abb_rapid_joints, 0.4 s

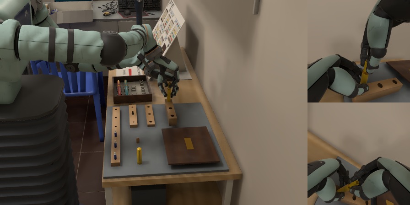R joints 87 15 -81 72 79 -102 131, 553 44 109, 0 -1 -100, 94 -34 0, 5, tips 11 30 104, 20 49 106, 5 46 104. L joints 27 14 -13 87 66 -58 48, 552 49 66, -1 -82 -57, -100 1 0, 10, tips 13 -28 104, 21 -51 106, 6 -50 105. Torso joints 286. Base. Camera 392 -1082 661, 8 87 -48, 100 -9 0
T_ROB_R: MoveAbsJ [86.6,14.7,-80.9,72.1,78.9,-102.2,131.2], vmax, fine, tool0;
T_ROB_R: g_MoveTo 4.6;
T_ROB_R: Set_thumb [11.2,29.9,103.9];
T_ROB_R: Set_index [20.4,48.6,105.9];
T_ROB_R: Set_middle [5.2,45.6,103.9];
T_ROB_L: MoveAbsJ [27.2,13.8,-13.4,87.4,66.4,-57.8,47.7], vmax, fine, tool0;
T_ROB_L: g_MoveTo 10.0;
T_ROB_L: Set_thumb [12.8,-28.3,104.3];
T_ROB_L: Set_index [20.9,-51.5,105.8];
T_ROB_L: Set_middle [5.7,-50.3,105.1];
Set_torso [285.9];
Set_base [0.0,0.0,0.0];

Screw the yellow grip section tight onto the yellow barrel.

T_ROB_R: MoveAbsJ [81.6,28.3,-78.1,82.0,71.8,-63.1,65.1], vmax, fine, tool0;
T_ROB_R: g_MoveTo 13.0;
T_ROB_R: Set_thumb [11.3,25.8,103.6];
T_ROB_R: Set_index [20.4,52.9,104.9];
T_ROB_R: Set_middle [5.2,51.0,103.9];
T_ROB_L: MoveAbsJ [27.3,13.9,-13.3,87.6,66.4,-57.9,47.8], vmax, fine, tool0;
T_ROB_L: g_MoveTo 16.9;
T_ROB_L: Set_thumb [12.7,-25.0,104.4];
T_ROB_L: Set_index [20.9,-54.5,105.9];
T_ROB_L: Set_middle [5.7,-53.8,105.1];
Set_torso [285.0];
